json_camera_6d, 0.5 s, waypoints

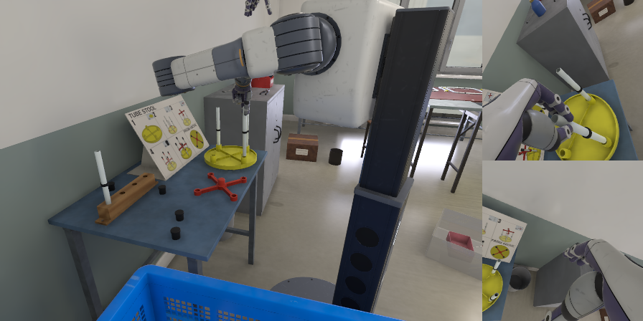R 71 -621 1150, -1 91 41, -78 -26 57, 96, tips 15 -12 123, 21 106 124, 4 106 125, -13 107 122, -28 104 102. L 19 -205 1148, 0 90 44, 6 44 -90, 4, tips 14 -37 124, 23 -52 125, 6 -60 125, -10 -43 56, -22 -41 51. Base. Camera 1273, 1 -91 -41
{"right": {"position": [0.071, -0.621, 1.150], "rotation": [-0.626, 0.312, -0.714, -0.780, -0.260, 0.569], "gripper": 0.096, "thumb": [0.015, -0.012, 0.123], "index": [0.021, 0.106, 0.124], "middle": [0.004, 0.106, 0.125], "ring": [-0.013, 0.107, 0.122], "little": [-0.028, 0.104, 0.102]}, "left": {"position": [0.019, -0.205, 1.148], "rotation": [0.998, -0.026, 0.053, 0.059, 0.436, -0.898], "gripper": 0.004, "thumb": [0.014, -0.037, 0.124], "index": [0.023, -0.052, 0.125], "middle": [0.006, -0.060, 0.125], "ring": [-0.010, -0.043, 0.056], "little": [-0.022, -0.041, 0.051]}, "base": [0.000, 0.000, 0.000]}

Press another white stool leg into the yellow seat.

{"right": {"position": [0.071, -0.621, 1.150], "rotation": [-0.626, 0.313, -0.714, -0.779, -0.260, 0.570], "gripper": 0.096, "thumb": [0.015, -0.012, 0.123], "index": [0.021, 0.106, 0.124], "middle": [0.004, 0.106, 0.125], "ring": [-0.013, 0.107, 0.122], "little": [-0.028, 0.104, 0.102]}, "left": {"position": [0.017, -0.203, 1.149], "rotation": [0.998, -0.026, 0.053, 0.059, 0.436, -0.898], "gripper": 0.000, "thumb": [0.017, -0.055, 0.117], "index": [0.021, -0.045, 0.122], "middle": [0.006, -0.046, 0.118], "ring": [-0.010, -0.043, 0.055], "little": [-0.021, -0.041, 0.051]}, "base": [0.000, 0.000, 0.000]}
